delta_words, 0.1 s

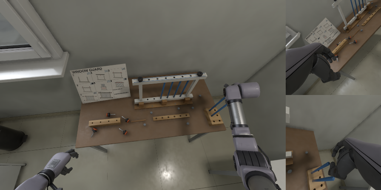R 543 690 402, 0 100 0, 62 0 78, 7, tips 16 31 108, 22 62 110, 5 44 74, -11 40 66, -27 37 60. L -357 728 23, 1 100 0, -15 0 -99, 41, tips 15 -19 124, 23 -74 125, 5 -75 126, -11 -40 66, -27 -38 59. Base. Head -6 60. Camera 990, 0 87 50, 100 0 0

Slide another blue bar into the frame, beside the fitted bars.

R right 1 down 19 tipaway 0 open 1t500500500i500500500m500500500r500500500l500501500 L right 0 close 1t500500500i500500500m500499500r500500499l500500500
